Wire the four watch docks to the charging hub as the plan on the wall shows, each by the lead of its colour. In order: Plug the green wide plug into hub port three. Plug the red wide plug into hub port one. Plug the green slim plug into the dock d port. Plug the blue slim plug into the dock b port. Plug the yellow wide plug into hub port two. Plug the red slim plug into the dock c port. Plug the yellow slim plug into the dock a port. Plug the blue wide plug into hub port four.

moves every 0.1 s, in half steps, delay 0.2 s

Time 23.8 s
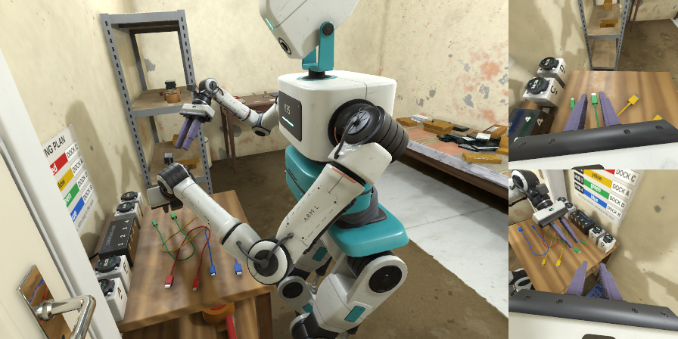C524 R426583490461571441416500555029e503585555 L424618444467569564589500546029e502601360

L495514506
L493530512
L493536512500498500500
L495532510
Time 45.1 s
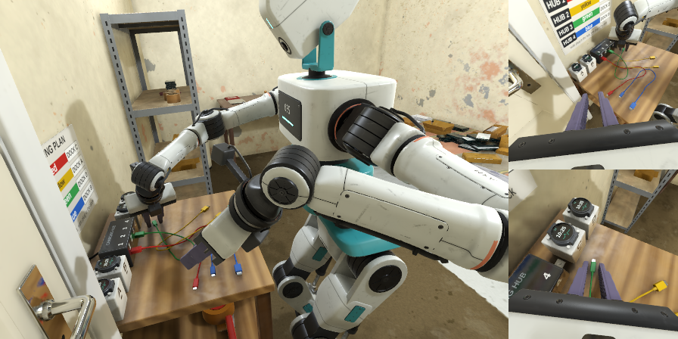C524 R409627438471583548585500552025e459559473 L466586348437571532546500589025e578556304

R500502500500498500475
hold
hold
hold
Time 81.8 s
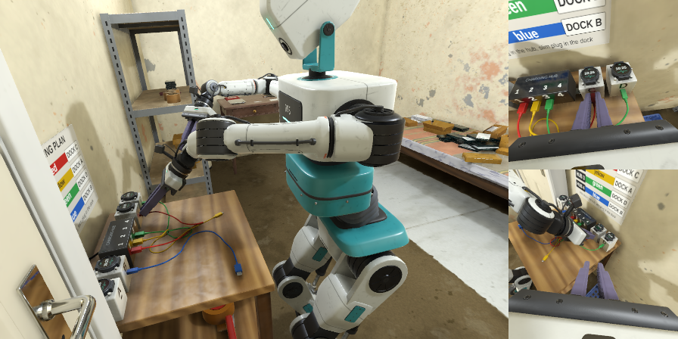C524 R428585490461570441416499554019e516545571 L400619440429568481474500597011e477545390

L506498498
hold
hold
L504498499500500500510
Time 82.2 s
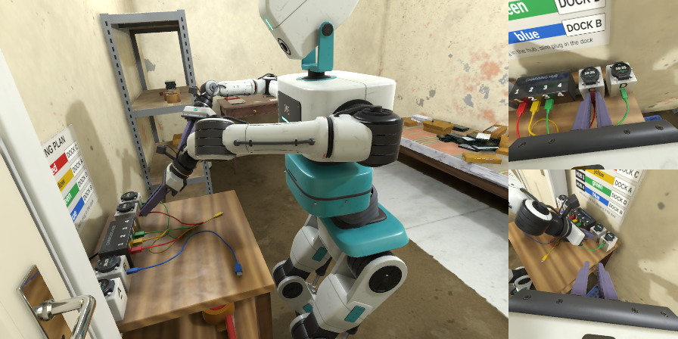C524 R427586490462571440416500554019e516545571 L400619440428567481475500597011e477545389

L504498499500500500508
hold
hold
L502500501
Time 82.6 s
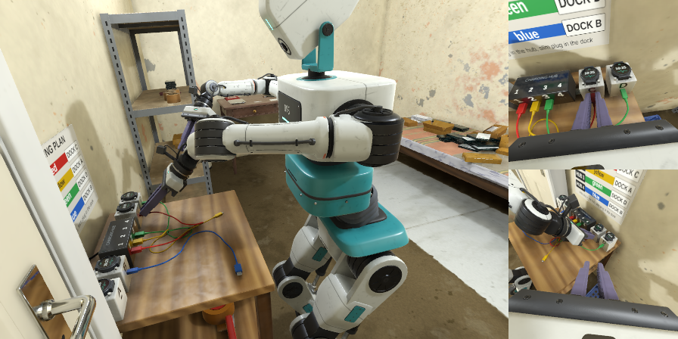C524 R427586490461571441416500554019e516545571 L401619440428567482475500597021e477545388

L504492501
L507480502
L511468503500506500500
L518462503499512498506
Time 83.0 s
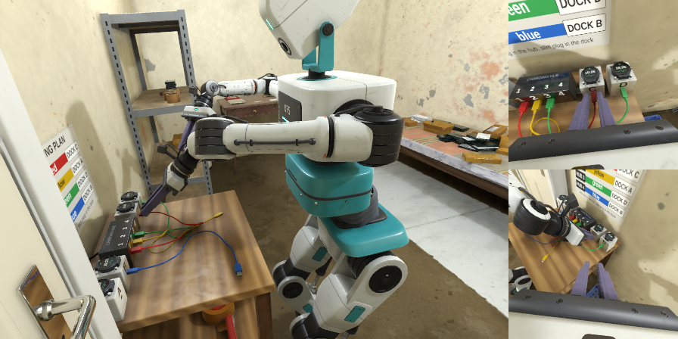C524 R427586490461571441416500554019e516545571 L402617440428567481475500597019e477543388

L524470503499522498500
L526484503499532498500
L526494503499536498500e502474441
L524500503501536498500e504478443
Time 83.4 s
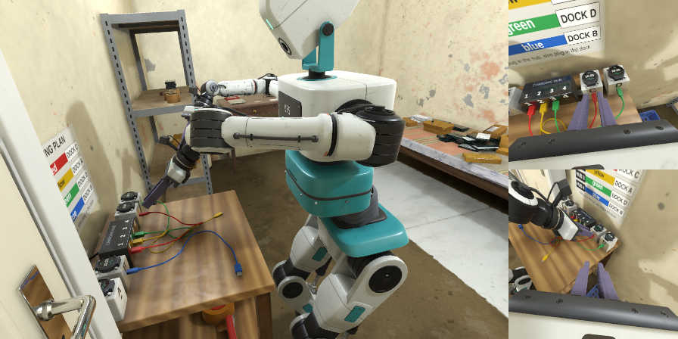C524 R427586490461570440416500554019e516545571 L407610441427568493491500600025e476537379

L524502503501538498500
L525504501499538496500
L525504501499536496500
L523502502499536498500
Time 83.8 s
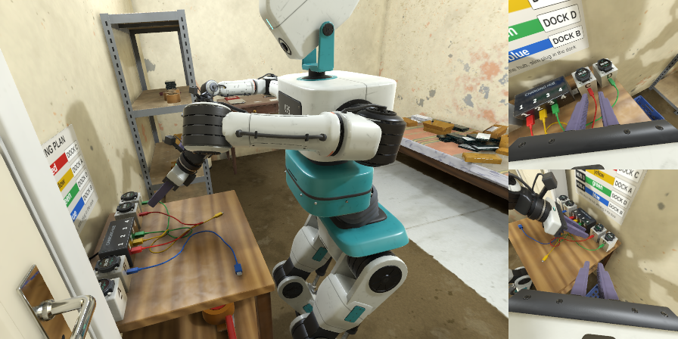C524 R427586490461570440416500554019e516545571 L413610442429569514520500598025e477533366

L523502502499536498500
L526502503499536498500
L526502503499536498500
L525504501499536496500
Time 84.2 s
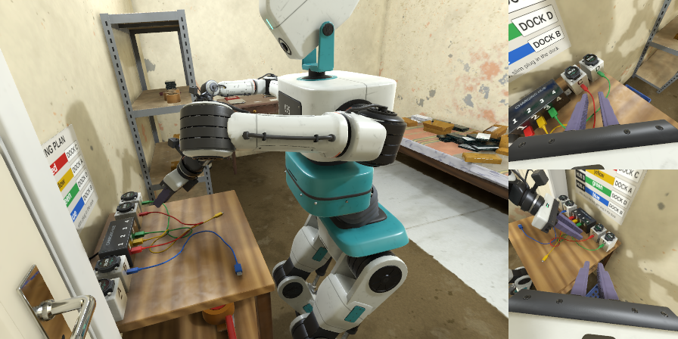C524 R427586490461570440416500554019e516545571 L417611442435570531543500590025e480531355

L525502501499536496500
L526502503499536498500
L528504502498538499500
L528504502497538497500
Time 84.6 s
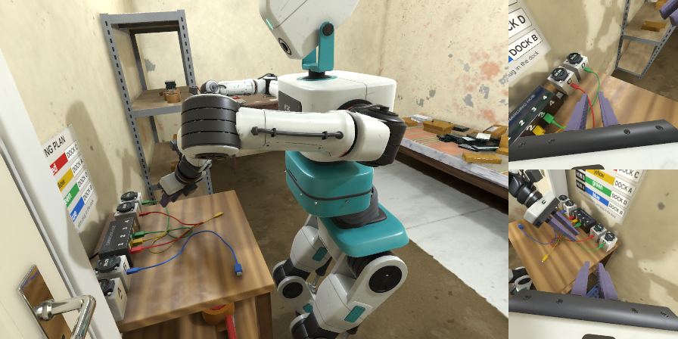C524 R427586490461571440416500554019e516545571 L423611442447571547567500575025e483526350

L528502504499536496500
L524500503500534500500e515412594
L519498501498532501500e511448566
L521500500498530499500e504488520
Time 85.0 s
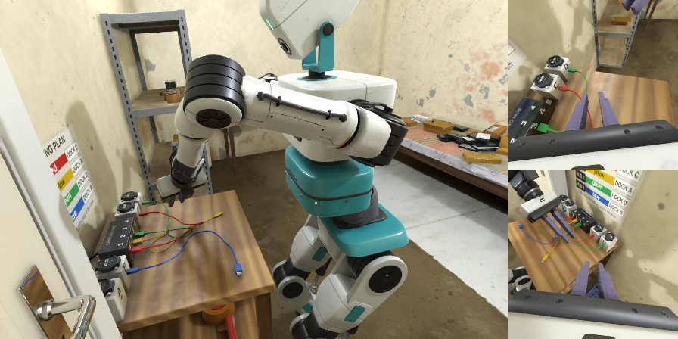C524 R427586490461571441416499554019e516545571 L429612443463572559585500553025e486509362

L525504499497530497500e499504498
L527504500498534499500e496508495
L528502502498536499500e494512495
L527502500498536499500
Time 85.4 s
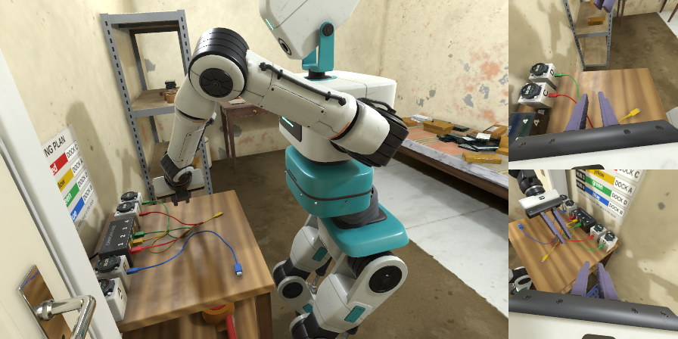C524 R427586490461571441416499554019e516545571 L435612443481573565596500527025e486508364

L527502500498536499500
L527502500498538501500e490520495
L527502500498538501500e487530485
L527504498500536500500e488532487
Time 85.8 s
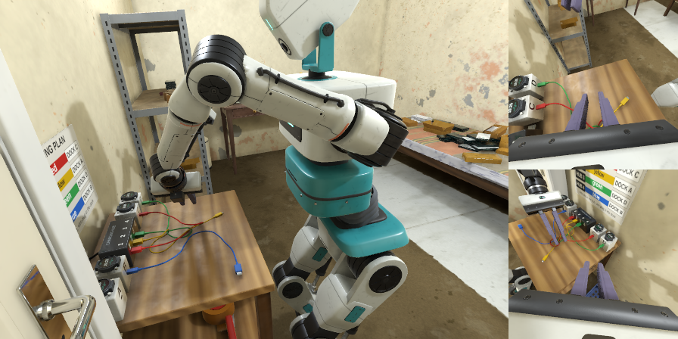C524 R427585490461570440416499554019e516545571 L441612443500575566600500499025e485512363

L527502500498536501500e489532491
L527502500498536501500e488534493
L527502500498536501500e489534497
L527502500498536501500e487538500
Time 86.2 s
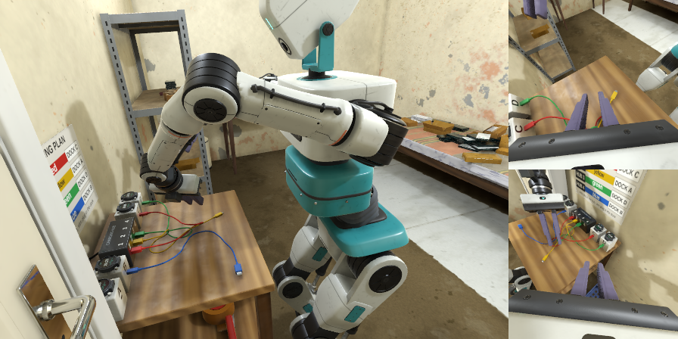C524 R427586490461571441416500554019e516545571 L446613443516576563597500475025e482519361

L527502498498536501500e488538501
L529502498498536501500e488538503
L529504498498536501500e489532514
L527508498498536501500e491524526
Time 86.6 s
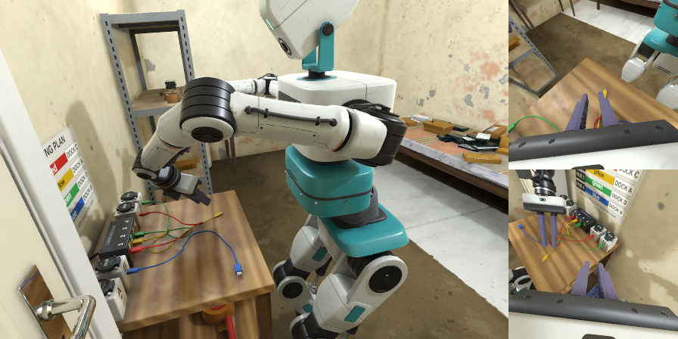C524 R427586490461571441416499554019e516545571 L452613443533577555586500449025e479527361

L523514500498532501500
L516518499500522500500
L510520499500512500500
L504514501
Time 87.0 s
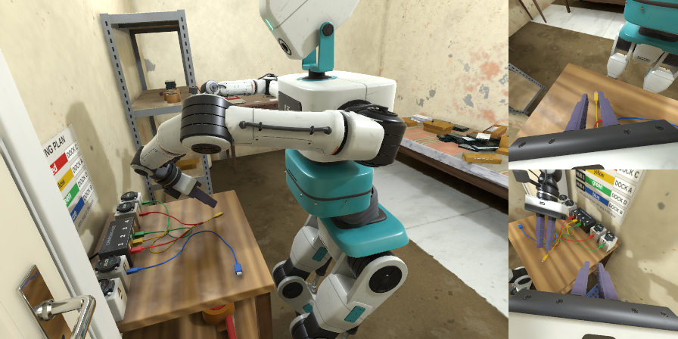C524 R427586490461571441416499554019e516545571 L458616442545577544570500429025e478532366

L501508502
L500504500
hold
hold
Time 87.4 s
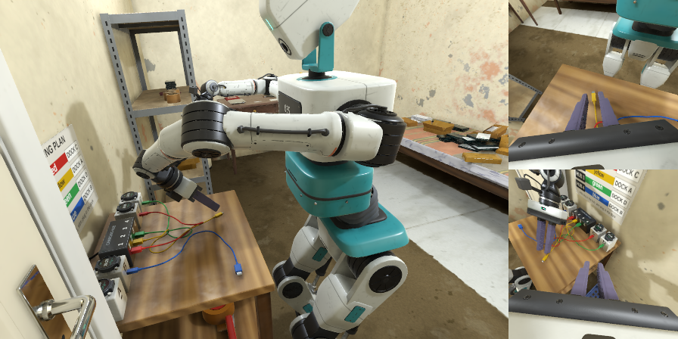C524 R427586490461571441416499554019e516545571 L459618442547577543568500427025e477534367

hold
L504516505500502500500
L509530510
L510536512
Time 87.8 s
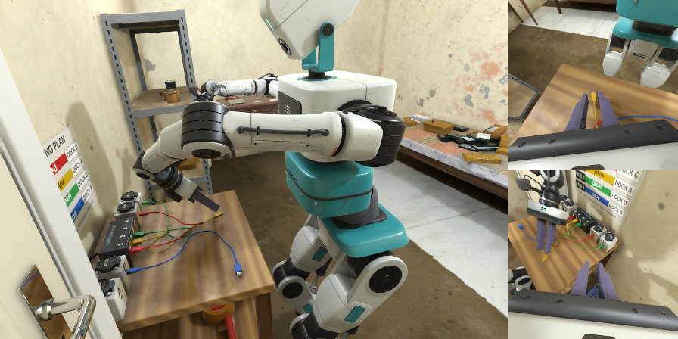C524 R427586490461571441416499554019e516545571 L459621443547577542567500426025e477534368

L509532510
L506524505
L501516502
hold
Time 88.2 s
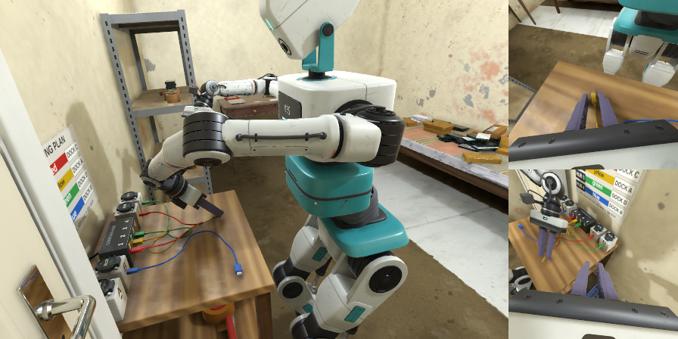C524 R427586490461571441416499554019e516545571 L461627444547577543567500426025e476539369

L500504500500502500475
hold
hold
L500504500
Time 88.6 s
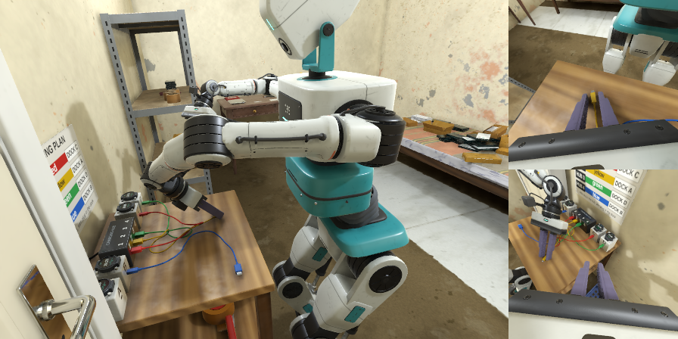C524 R427586490461571441416499554019e516545571 L461627444548577542567500425022e476540370

hold
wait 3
L500488500
L500472500499498502500
L498454494501492502500e505458482
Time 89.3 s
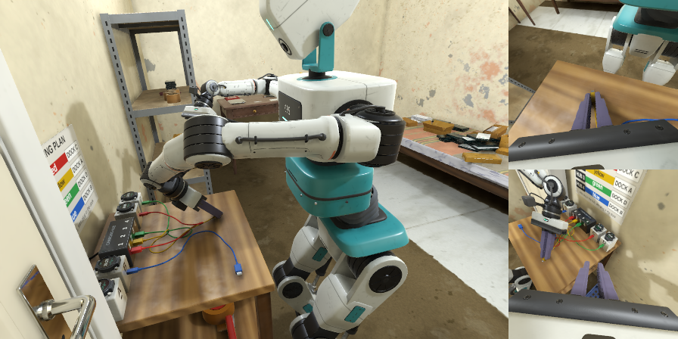C524 R427586490461571441416499554019e516545571 L461627444548577542567500425011e476539369

L496446487500486500500
L491454476499476498500
L487472468499468498500
L486488465502464499500
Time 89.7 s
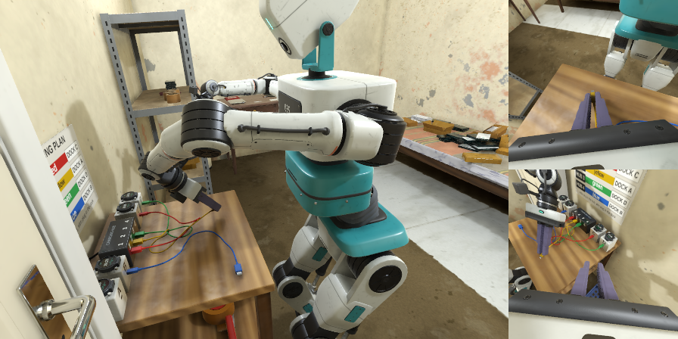C524 R427586490461571440416500554019e516545571 L460617442543578546573500431011e479529362

L487496462502464499500
L487500462499464498500e525492436
L485500463499464498500
L485500463500464500500
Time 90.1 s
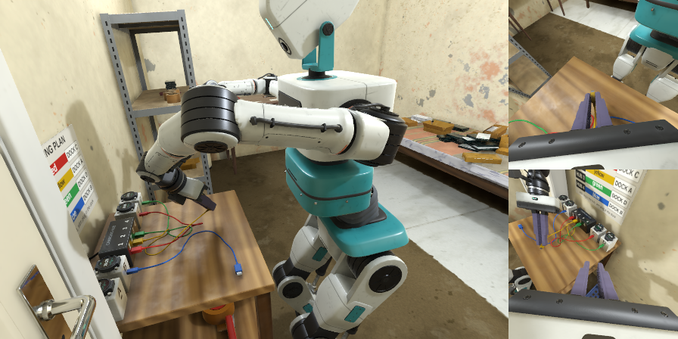C524 R427586490461570440416500554019e516545571 L457615434529577556589500454011e484525348

L485500463500464500500e531492447
L485502463500464500500e532494451
L484500461500464500500e532486459
L486500460498464501500e532486461
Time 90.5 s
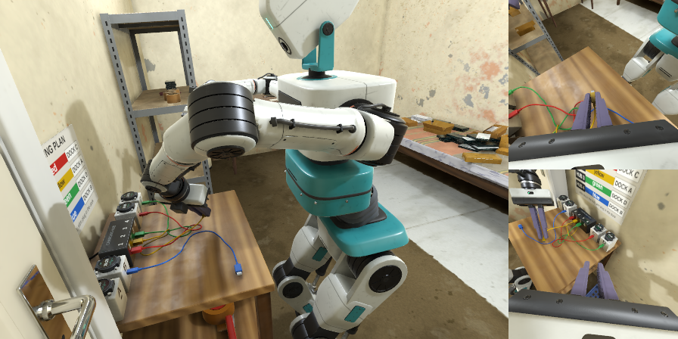C524 R427586490461570440416500554019e516545571 L454615426513577562598500481011e491523336

L487500462498464501500e531490464
L485502463500464500500e530492466
L484500461500464500500e528484475
L486500460500464500500e525474486
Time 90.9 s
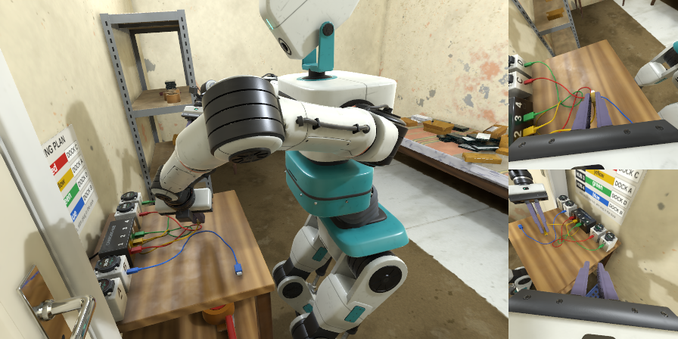C524 R427586490461570440416500554019e516545571 L450615417494578563600500509011e498521328

L485500463500464500500
L485500463500466500500
L487500462498468501500e517472501
L489502468498472499500e515488494
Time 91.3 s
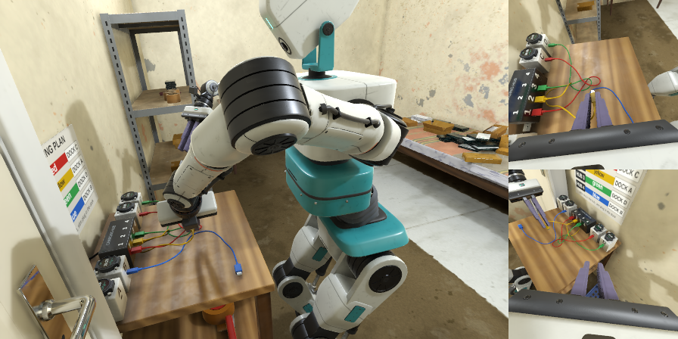C524 R427586490461571440416500554019e516545571 L447615409477577559593500536011e503514326

L490500474499476498500e513500488
L491500476500476500500e514502485
L491500476500476500500e513502488
L493500475500476500500e514510483
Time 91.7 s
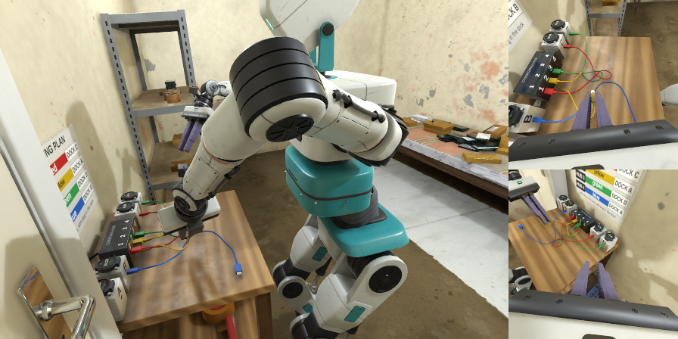C524 R427586490461571440416500554019e516545571 L444615401464578552582500557011e506513324

L490500474500476500500e518530470
L490502472500472500500e526552455
L487502464500468500500e530570452
L484498459500464500500e531570456
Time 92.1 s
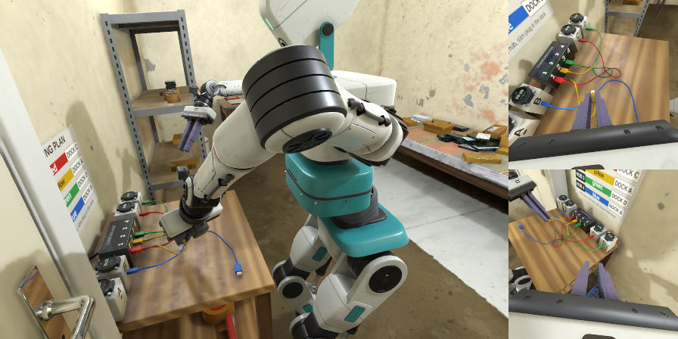C524 R427586490461570440416500554019e516545571 L443615397457578546572500569011e510520317

L483498457501462502500e526566467
L486500458501462502500e522554475
L486500458500462500500
L488500458500464500500
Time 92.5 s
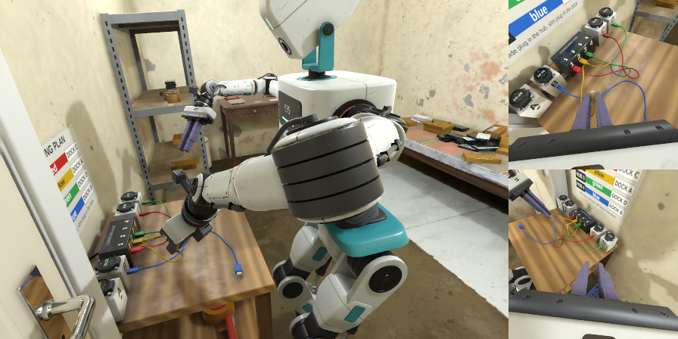C524 R427586490461571440416500554019e516545571 L439615386444577530547500588011e516534309

L488502458500464500500
L488502460500464500500
L486500460500464500500
L486500460498462501500e482502509
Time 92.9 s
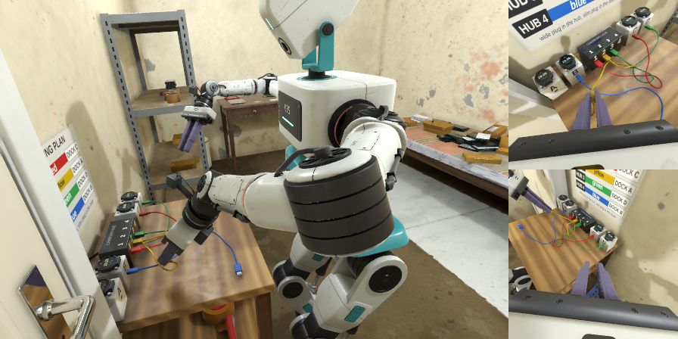C524 R427586490461571441416499554019e516545571 L437615378439578516524500597011e517537309

L488500460498462501500e479498512
L488502458500464500500e482500511
L483504457500464500500
L478510461500468500500
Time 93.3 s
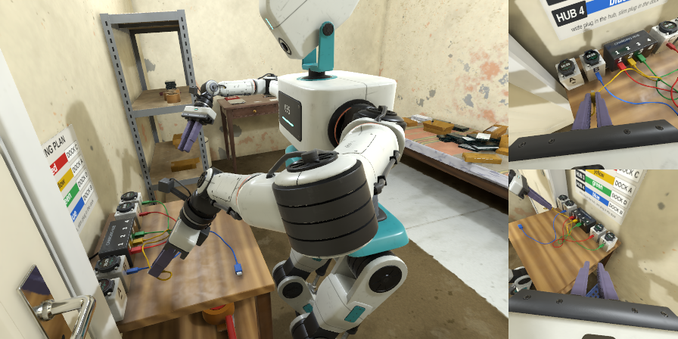C524 R427586490461571441416499554019e516545571 L433615368437577495492500600011e513538311

L475516470500478500500
L476518482500488500500
L483512490
L488506495
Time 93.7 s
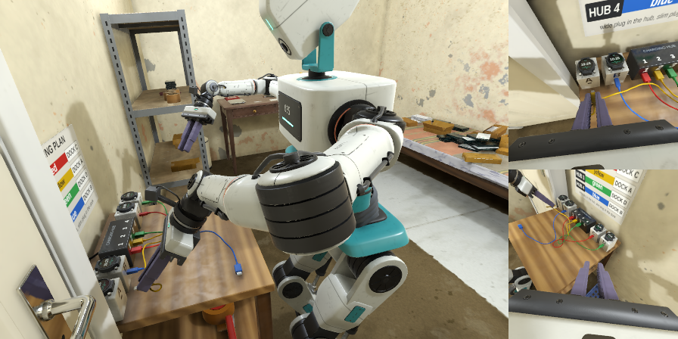C524 R427586490461571441416499554019e516545571 L428618361439578484475500597011e509540313

L491502498
L494500500
L496500499
hold
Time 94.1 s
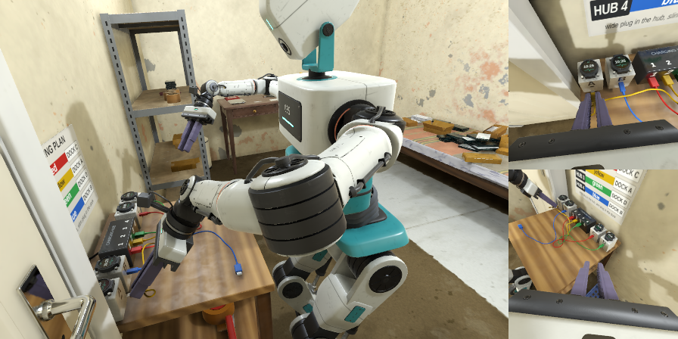C524 R427586490461571441416499554019e516545571 L426619360439577484474500597011e508540314

hold
L498500499
L493500498
L489500497
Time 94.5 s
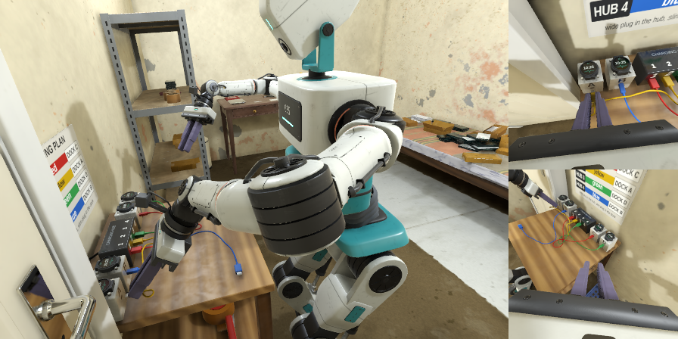C524 R427586490461571441416499554019e516545571 L426619360439577484475500597011e508540314

L489500497
L486500496
L482500495
L479500494e492494507
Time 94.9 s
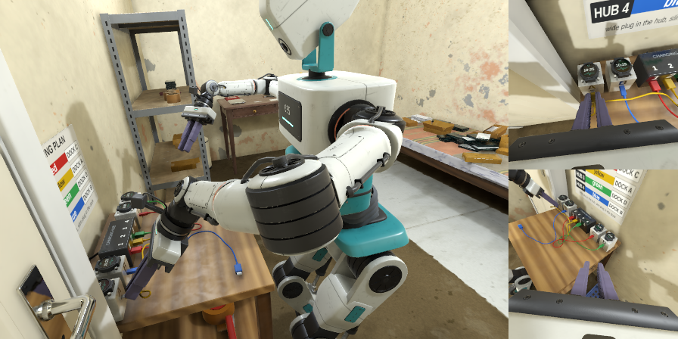C524 R427586490461571441416499554019e516545571 L424619360439578484475500597011e507540314

L477500494
L479500494
L488500495
L498500499
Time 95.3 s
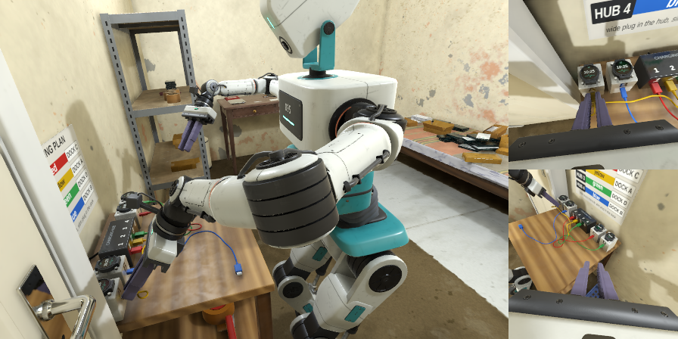C524 R428586490461571441416499554019e516545571 L422619359440579484474500597011e506539315

L506500500
L507500502
hold
hold
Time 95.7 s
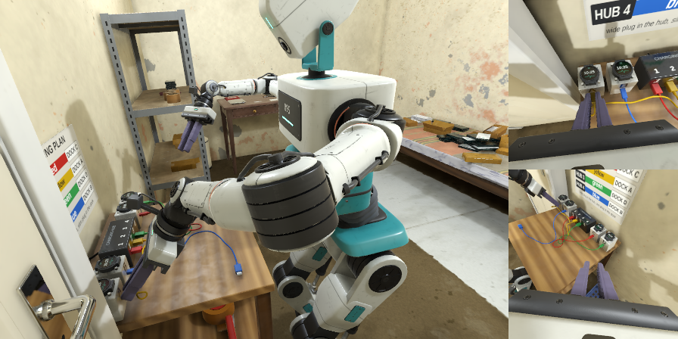C524 R427586490462571441416500554019e516545571 L422619359438577484475500597011e507540315

hold
L507500502499500498510
L507500502499500498508
hold
hold
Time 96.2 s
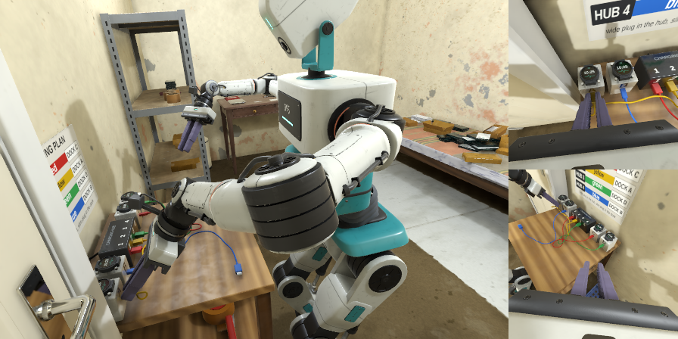C524 R427586490461571441416499554019e516545571 L423619360439577484475500597021e507540315

R504502491500498500511 L502494499
R512508476500496500500 L504484501
R525514451500490500500 L513470500500502500500
R538520424500482500500 L524456497500508500500
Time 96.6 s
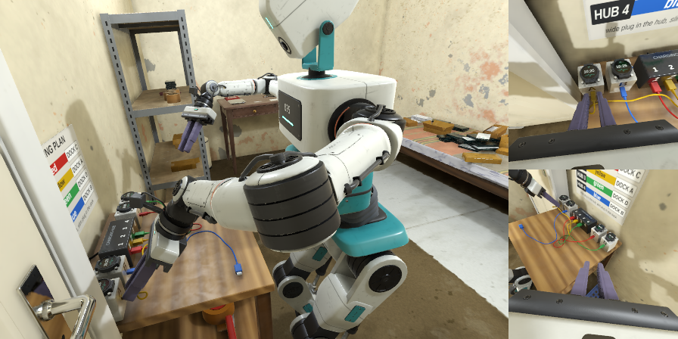C524 R428586488462570440415499553019e515544571 L424617360439577484475500597019e507539314

R546524407500480500500 L540446493501516502500
R551526404499478498500 L554446486499526504500e590482453
R551524404500478500500 L563452482499532504500e609488454
R549524404500478500500e436492475 L565458481499532502500e619506457
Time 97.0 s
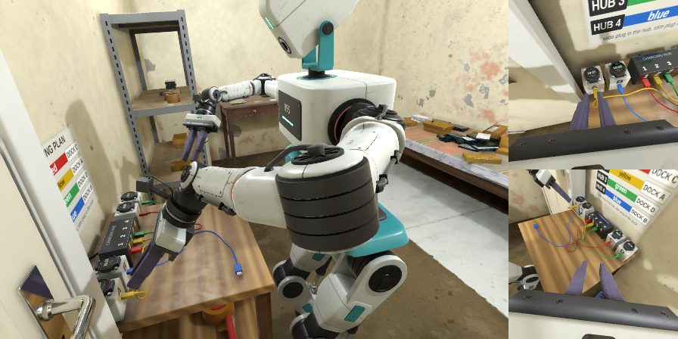C524 R439592466473571435407500538030e507544569 L434605357435576493490500599019e520535307

R549526402500478500500 L563462482499532502500e620520467
R547524403500478500500 L561464482501534504500
R549526404499478498500 L563464482501534504500
R549526404498480501500 L563462480501532504500
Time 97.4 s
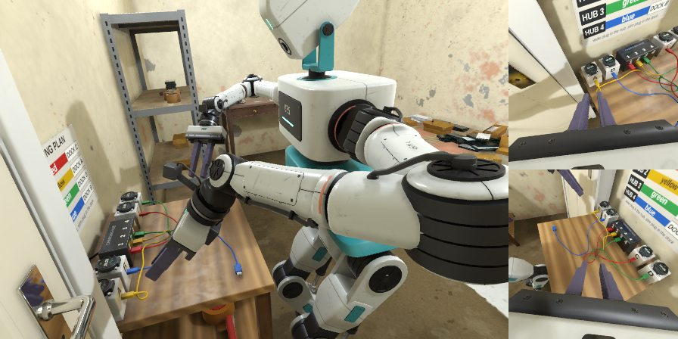C524 R450598444485571431402500521030e491543561 L448596353433574510515500599019e548539299

R549526404498480501500e425500434 L563462480501532504500e561530503
R547524405500478500500 L563464480501534504500
R548524407500478500500 L555472482501530504500e577550521
R549524404500478500500 L536478487503520503500e538550516
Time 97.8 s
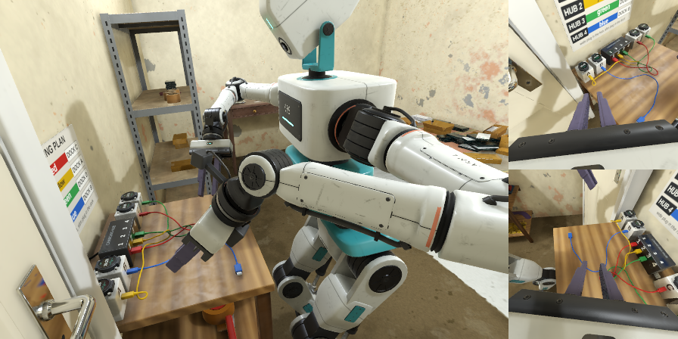C524 R459603425495571430400500507030e474543546 L461589350435572525536501593019e572548301

R545524406500478500500e443512404 L517488495502510499500
R547524405498478501500e451512404 L508498498
R547528405498480501500e460520399
R547532405500480500500e469526392
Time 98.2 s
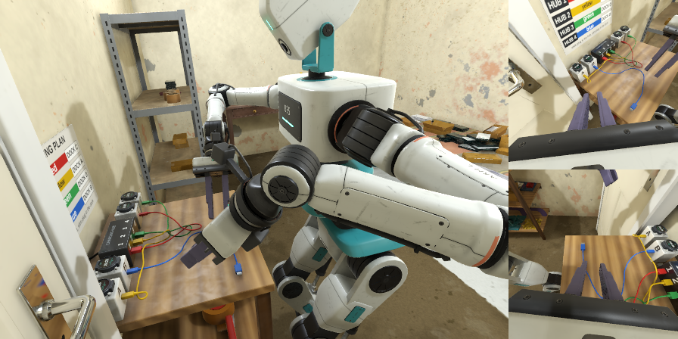C524 R470609404507571430401500489030e460546525 L466585348437571531545500589019e578554303

R539532420500482500500e480526410
R527532448498488501500e491524442
R513526473498494501500
R504516491
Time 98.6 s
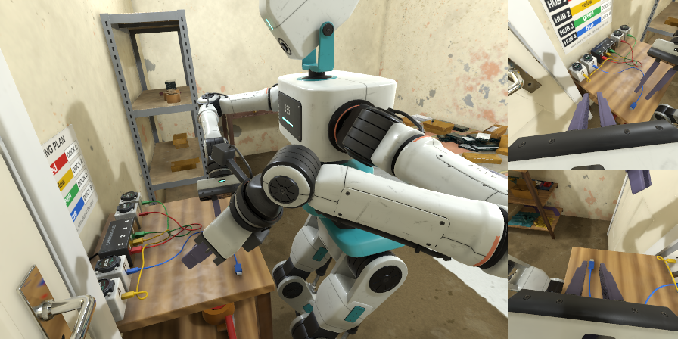C524 R479616386517571431403500476030e456552505 L466586348437571531545500589019e578554303

R498508499
hold
hold
hold
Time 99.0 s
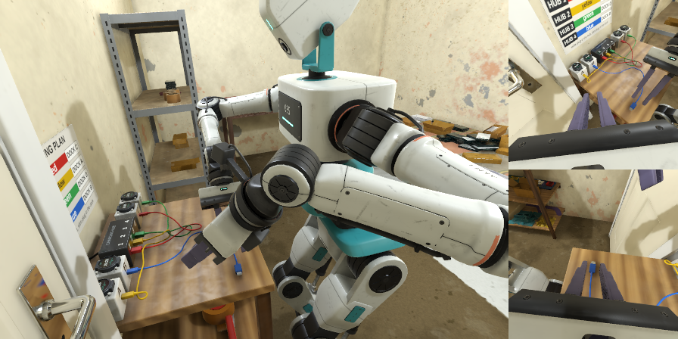C524 R480618385517571431403500476030e455553504 L466586348437571531545500589019e578554303

R502514493500502500500
R504530486500504500500
R504536486
R503532489500502500500
R502524493500502500500
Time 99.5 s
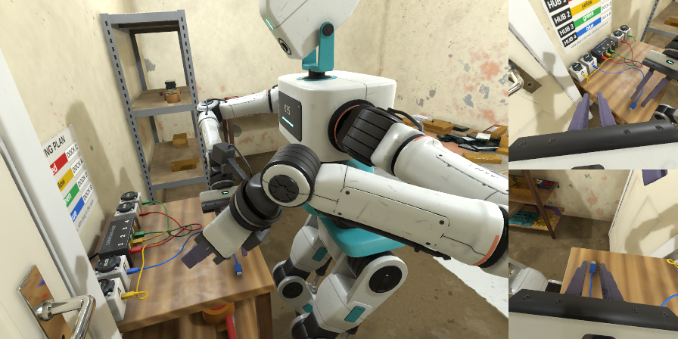C524 R480622383516571431403500477030e456557501 L466586348437571531545500589019e578554303

R499514498
R498506501
hold
hold
